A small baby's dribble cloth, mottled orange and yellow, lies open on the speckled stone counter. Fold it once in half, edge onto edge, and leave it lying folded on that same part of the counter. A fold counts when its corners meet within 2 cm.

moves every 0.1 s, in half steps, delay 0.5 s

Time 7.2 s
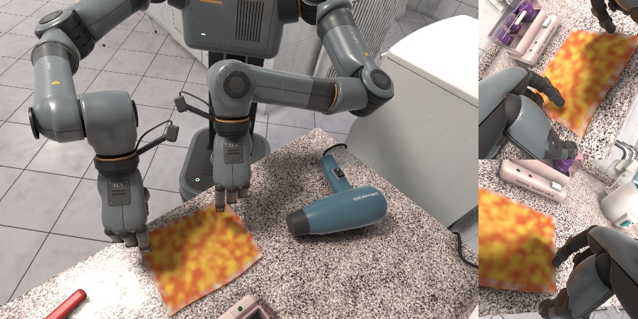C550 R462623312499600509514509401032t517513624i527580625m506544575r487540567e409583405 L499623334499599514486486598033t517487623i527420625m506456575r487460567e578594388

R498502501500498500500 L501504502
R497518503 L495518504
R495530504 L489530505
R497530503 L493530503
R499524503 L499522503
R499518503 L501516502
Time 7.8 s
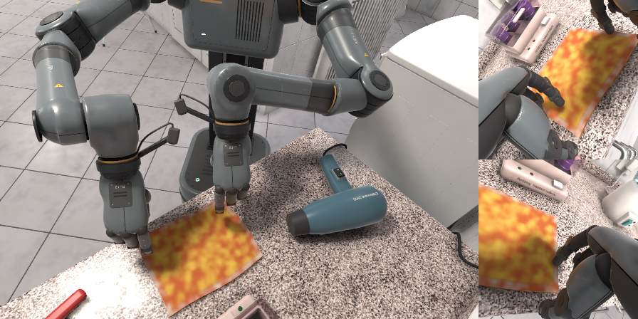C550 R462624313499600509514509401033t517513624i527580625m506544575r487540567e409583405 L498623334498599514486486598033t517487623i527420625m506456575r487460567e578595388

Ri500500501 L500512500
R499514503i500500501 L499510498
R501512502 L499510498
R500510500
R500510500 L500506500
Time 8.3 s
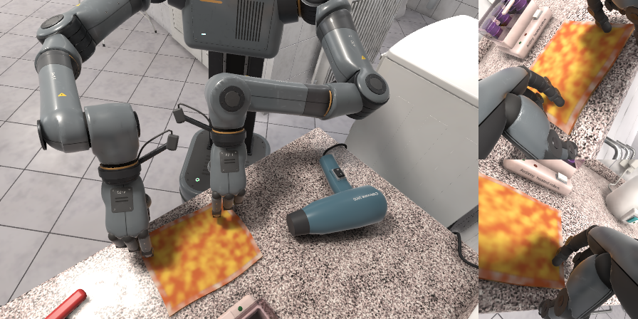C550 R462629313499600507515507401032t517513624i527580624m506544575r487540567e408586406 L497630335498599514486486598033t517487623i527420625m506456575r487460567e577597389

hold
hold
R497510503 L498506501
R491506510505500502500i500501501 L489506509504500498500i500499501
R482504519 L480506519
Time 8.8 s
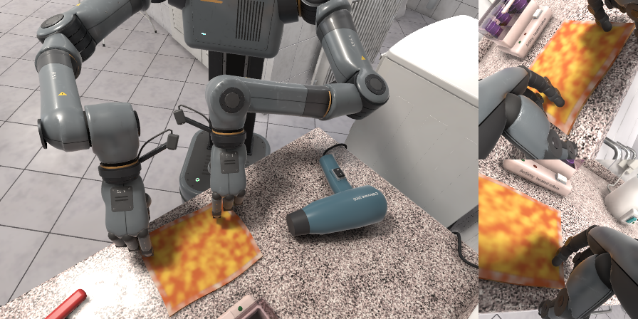C550 R462629313499600507515507401033t517513624i527580625m506544575r487540567e408586406 L497631335498599513485487598032t517487623i527421625m506456575r487460567e577598389

R475506524498500501500 L473506527497500497500
R473510527488500498500i500498500 L470508532488500497500
R471512530477502497500 L471510534476500495500i500502500
R474514531469502494500i500497499 L471512534467502495500
R478514529465500494500 L474512531465502494500
R480514524465500494500 L479512527465500494500i500502499
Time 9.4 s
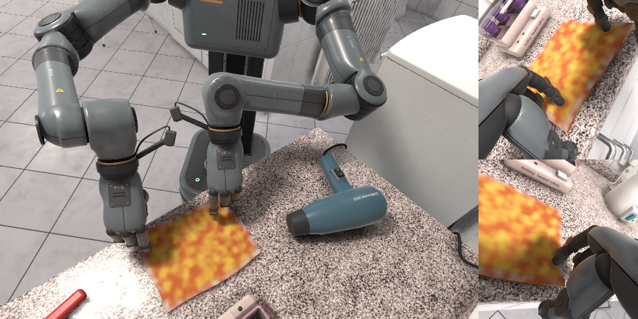C550 R460628316499600508515508401034t517513624i527582626m506544575r487540567e406586408 L495630338498599512485487598034t517487623i527418625m506456575r487460567e576598389

R486514519465500494500i500498500 L484512522463500494500
R491514515465500495500 L487512516465500495500
R494512511470500496500 L491512510470500496500i500501500
R494510507477500497500 L494510507477500497500i500500501
R497508503486500497500 L495504504487500499500i500499500
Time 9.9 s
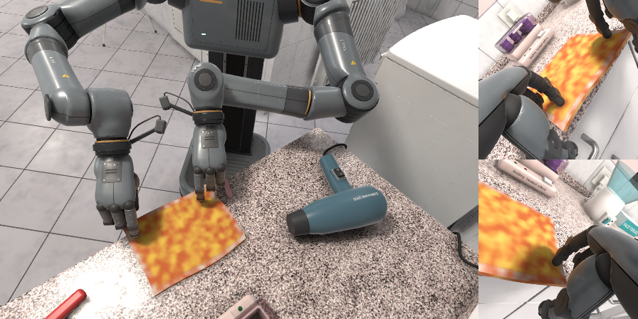C550 R453631322503598480514480403033t517513624i527580625m506544575r487540567e391589422 L488632345503599485485515598033t517488623i527419625m506456575r487460567e573601389

hold
hold
hold
R502506499488498498500t500503500i500496500 L502506499488500497500t500497500i500503500
R506508498477498497500t500504500i500495500e507548527 L502512499476500495500t500495500i499505500
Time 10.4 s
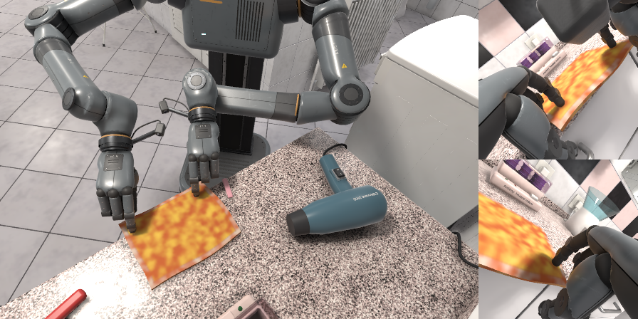C550 R451633324506589454513454412033t517513624i527580625m506544575r487540567e385594434 L485635348507591458487542590033t517488623i527420625m506456575r487460567e570603389

R510506498474498496500t500504500i500495500e534606548 L502510499472502497500
R507502495476498495500t500504500i500495500e570652566 L501506497472502497500t500496500i500505500
R495502493475500498500t500504500i500495500e587644569 L500504496474500496500t500497500i500504500
R489502496475502498500t500504500i500495500e582604558 L498502496474498496500t500497500i500504500
R492500497474504496500t500504500i500495500e565568544 L498500496474500496500t500497500i500504500
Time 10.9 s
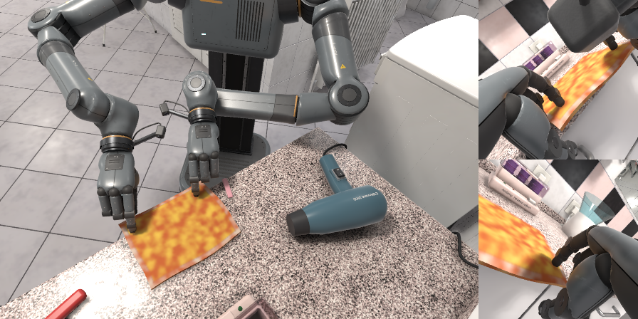C550 R451634324508585448513447416031t517514624i526578625m506544575r487540567e385596436 L485636348508587452487549586031t517486623i526421625m506456575r487460567e569604389

R497498497476502495500t500504500i500495500e550546531 L498500496474500496500t500496500i500504500
R498494496484500498500t500505500i500495500 L499498498484500498500t500496500i500504500
R499494498t500505500i500494500 L499494498t500496500i500504500
R497492499t500505500i500494500 L499492498t500496500i500504500
R499492498t500505500i500494500 L497492499t500496500i500504500
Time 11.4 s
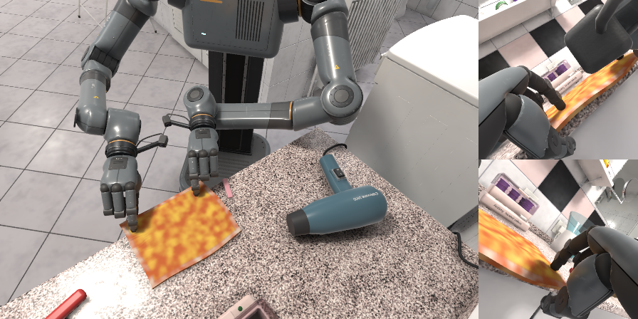C550 R451634322511570429511428431020t517520624i526570625m506544575r487540567e404630452 L485636346511570429490572569022t517480623i526428625m506456575r487460567e566604389

R499492498t500505500i500494500 L497492499t500496500i500504500
R500492500t500505500i500494500 L497492499t500496500i500504500
R499492498t499505500i499494500 L499492498t500496500i500504500
R499492498t499505500i499494500 L499492498t500496500i500504500
R501494497t500506499i500493499 L498494496t500496500i500504500
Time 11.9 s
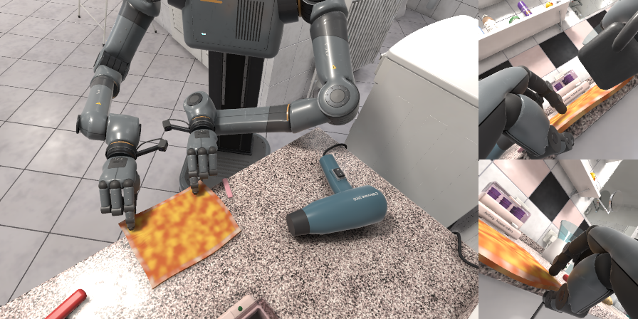C550 R451632321512564424510423436010t517527624i525562625m506544575r487540567e407632454 L485635345511564424491576564014t517475623i525434625m506456575r487460567e565604389

R501494497t500506500i499493499 L498496496t500496500i500504500
Rt500506500i499494498 L501496497t500496500i500504500
Lt500496500i500505500
Lt500496500i500505500
Rt501510497i499492497m500500498r500500499 Lt500496500i500505500
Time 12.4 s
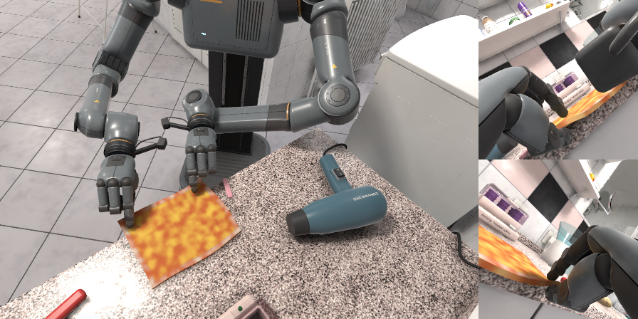C550 R451630321512564424510423437000t517535624i524553625m506544575r487540567e406632453 L484632345511565425491576564004t517469624i525440625m506456575r487460567e565603388

Rt502515495i499488495m500500497r500500497 Lt500495500i500505500
Rt502516495i499487495 Lt500494500i500506499
Rm500500497r500500497 Lt500493499i499507498
Rm500500497r500500497 Lt500493499i500504499
Rm500500497r500500497 Lt500492497i499508497m500500499r500500499
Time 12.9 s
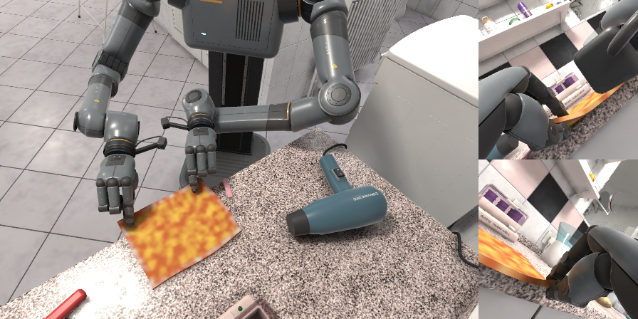C550 R451630321512564424510423436000t515535625i524550625m506544575r487540567e406632453 L484632344511565425491576564000t517464624i524446625m506456575r487460567e565603388

R502498499m500500497r500500497 Lt501488496i499512495m500500497r500500497
R505486496504500505500m500500497r500500497 L504486498503498503500t502485495i499516494e505490496
R508468492511498510500m500500497 L507468495508496509500m500500497r500500497e511486495
R515458485515494515500m500500497r500501497 L514460487513496516500m500500497r500500497e523486497
R522458475515494520500m500500497e464442433 L522462480517494519500m500500497r500500497
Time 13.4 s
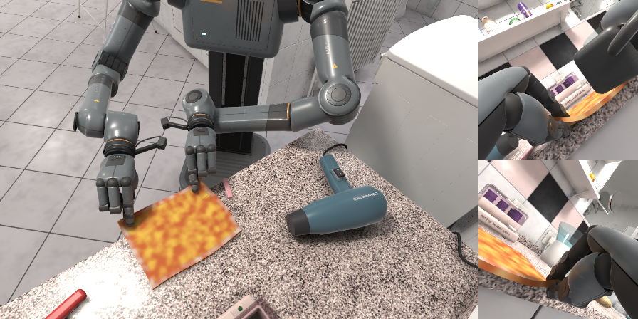C550 R451630321512564424510423436000t515535625i524549624m506544570r487540562e406632453 L484632344511565425491576564000t516463625i524447626m506456575r487460567e565603388

R528466468516492521500e467428423 L527466471516494521500m500500497r500500497
R532472462517492523500m500501498r500501499e476422419 L531474467514492522500m500500497r500500497
R535484459516492526500e489422420 L535484465513490525500m500500497
R536492458514490527500r500502499e502424423 L538494462514490527500m500500497r500499498
R538502457512488528500e510424428 L538504462512490528500m500500497r500499498
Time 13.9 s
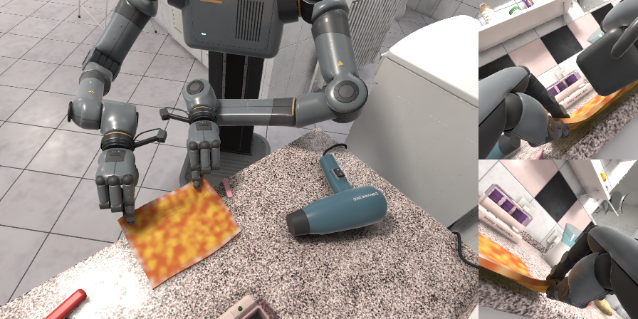C550 R454622317506572431520432430000t515535625i524549624m506544565r487541558e401624442 L487625342507572431481568570000t516462624i524448625m506456570r487460562e569600388

R537512460508488529500e517426434 L536514463509490526500
R532522462507488527500e524438444 L533518466507488525500m500499498r500499499
R529530466506490524500e531452452 L530520469504488524500
R524530474503492516500e526464465 L523522477503492518500r500499499
R516528482502494510500e520474476 L517526484503496512500r500499499
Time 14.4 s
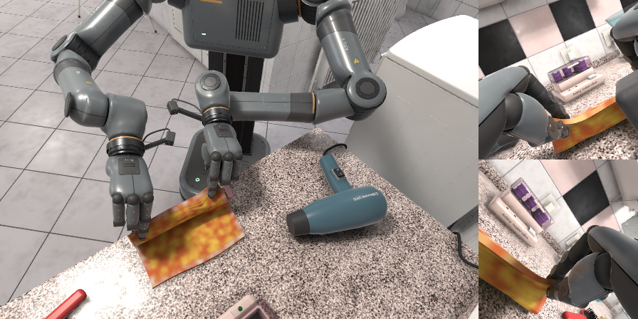C550 R462618308495581441539447424000t515535625i524549624m506545563r486543556e399607425 L495621333495581441462553576000t515462624i524449625m506456566r487459558e577599390

R507518491501496506500e512484486 L510518493
hold
hold
hold
R492502501 L500500489
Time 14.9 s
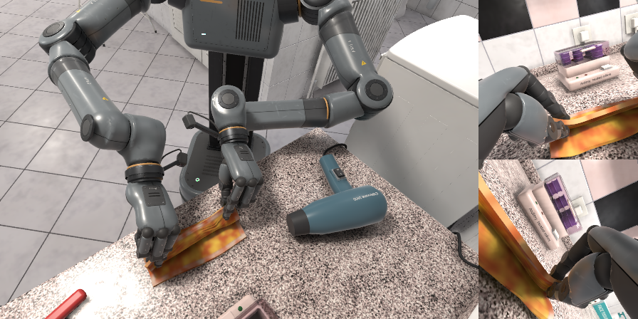C550 R470625299482581445555462426000t515535625i524549624m506545563r486543556e405591410 L502627325482582445445538574000t515462624i524449625m506455563r486458557e584603394

R484502503e489490505 L499500478
R487504501e489488505 L497500484
hold
hold
hold
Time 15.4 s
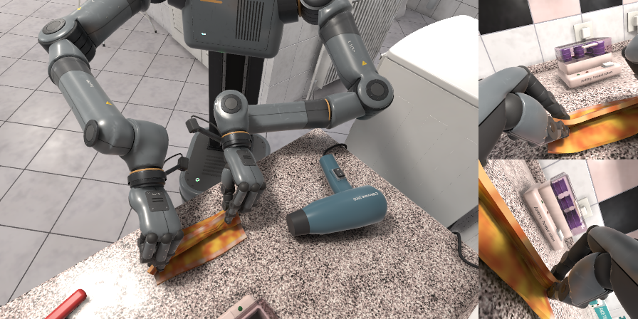C550 R470626298481581444557463427000t515535625i524549624m506545563r486543556e406589408 L503628323481581445444537574000t515462624i524449625m506455563r486457556e584603395

R500498500t503513496i499491496m500500501r500499501 L502498499t503488496i499510496m500500501r500500501
R501496497t502502498i500503500m500499505r500498504e502488495 L503498497t502499498i500499499m500501505r500501505
R504494494t502490499i502519502m500499510r500499507e505480491 L505496496t502511499i502483501m500500506
R506494493t502486499i502522501m500500508r500498509e507482491 L506492493t502515499i502478501m500501508r500503507
R508494492t501486500i502519499m500500506e509484490 L506492493t501514500i502477499m500501507r500502507
R508492492t500493500i501508499m500500503e509484490 L505492491t500508500i501491498r500501505
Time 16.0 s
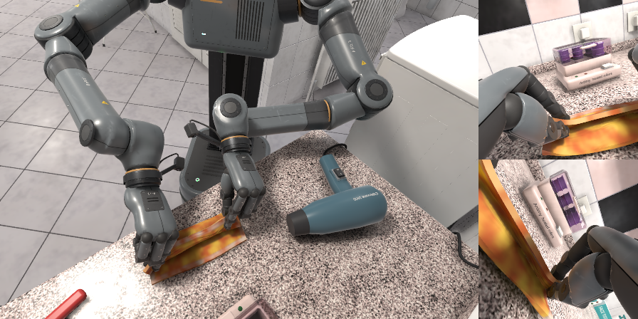C550 R469626298481581444557463427000t515535625i524549624m506545563r486543556e405587409 L503628321482581445444537574000t515462624i524449625m506455563r486457556e584603394

R508492492i500501499e510484489 L505490491i500499499
R508490492i500499500e508482492 L508490492
R506486493e506478493 L506486493
R505478496e504476494 L505478496
R500460500e497454497 L500460500
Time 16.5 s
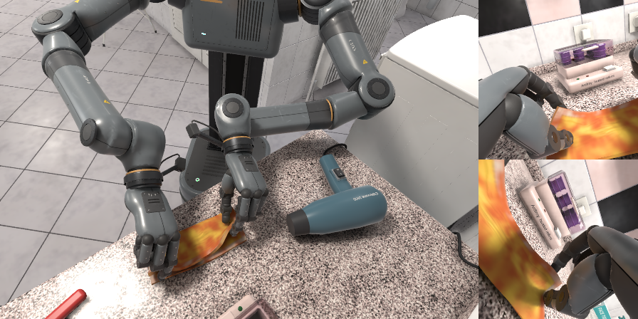C550 R470625296481581444557463427018t517523623i526571625m506544573r487540566e407582406 L504627319482582445444537574018t517477623i526428625m506457573r487460565e585602394

R494442507e491432500 L494442507
R485422515e483422512 L486424519
R479414527e474430520 L478414529
R473422533 L472422536
R472440536 L472440536500498500500
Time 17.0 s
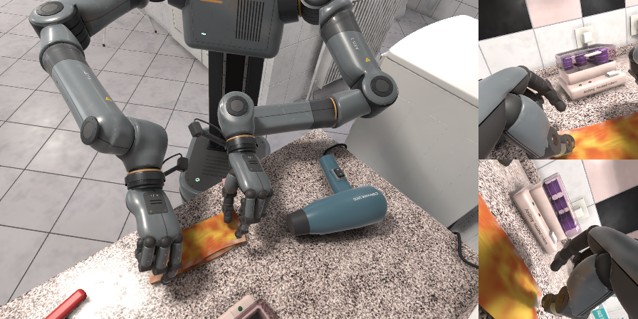C550 R471621294481581444557463427019t517522623i526571625m506544575r487540566e408578405 L506623317482582445444537574019t517479623i526429625m506457574r487460567e585600394

R482466523 L482468523
L494490507
hold
hold
R500500500 L500500500
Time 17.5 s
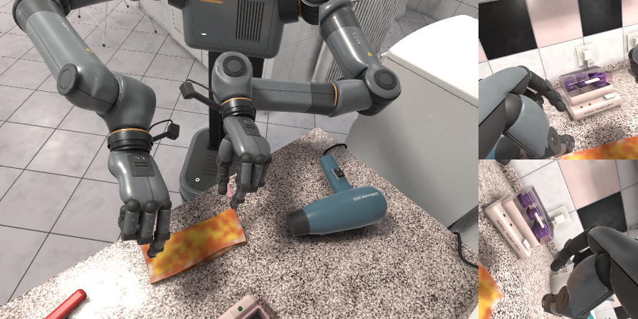C550 R466600301481581444557462427019t517522623i526571625m506544575r487540566e400559411 L501602324482581445444537574019t517479623i526429625m506457574r487460567e581594389

hold
hold
R498500501
hold
hold
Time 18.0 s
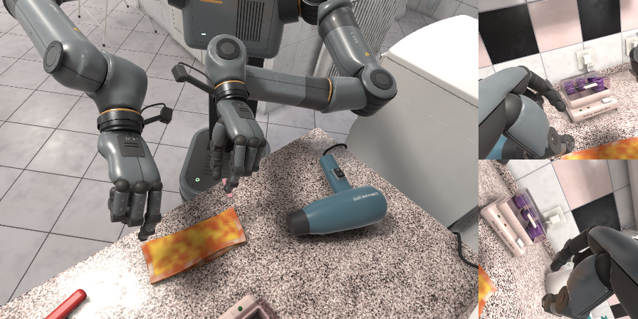C550 R465598303481581444557463427019t517522623i526571625m506544575r487540566e400558411 L499600326482581445444537574019t517479623i526429625m506457574r487460567e580594388

hold
hold
hold
hold
hold
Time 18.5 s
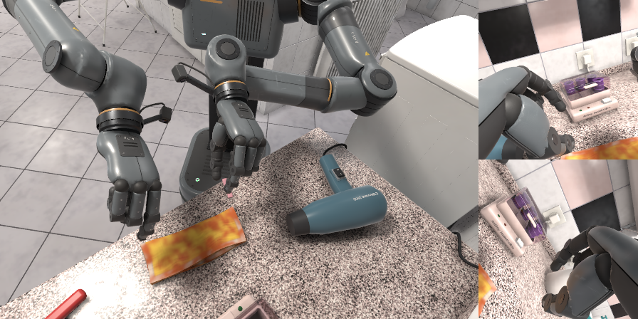C550 R465598303481581444557463427019t517522623i526571625m506544575r487540566e399558412 L499600326482581445444537574019t517479623i526429625m506457574r487460567e579594388

hold
hold
hold
hold
hold
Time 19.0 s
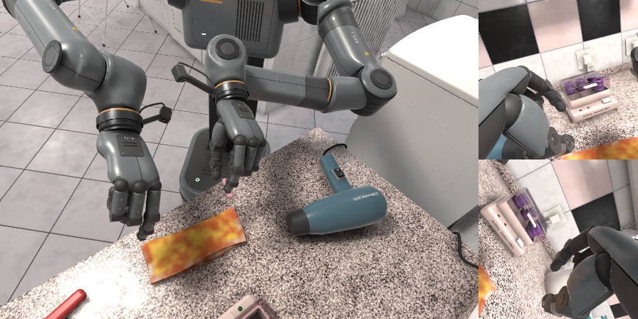C550 R465598303481581444557463427019t517522623i526571625m506544575r487540566e399558412 L499600326482581445444537574019t517479623i526429625m506457574r487460567e579594388

hold
hold
hold
hold
hold
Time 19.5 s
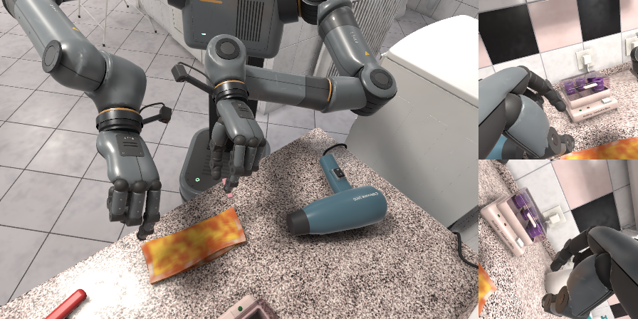C550 R465598303481581444557463427019t517522623i526571625m506544575r487540566e399558412 L499600326482581445444537574019t517479623i526429625m506457574r487460567e579594388

done
